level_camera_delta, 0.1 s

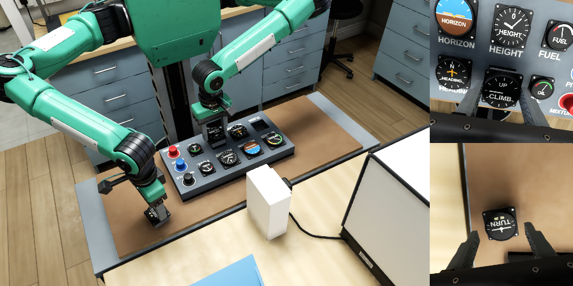R -215 734 502, 0 100 1, -60 0 80, 70. L -54 715 748, 0 100 0, -90 0 -43, 55. Base. Camera 810, -5 71 70, 100 7 0

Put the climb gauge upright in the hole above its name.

R500520500500500500503 L501510500500500500490 B500500500
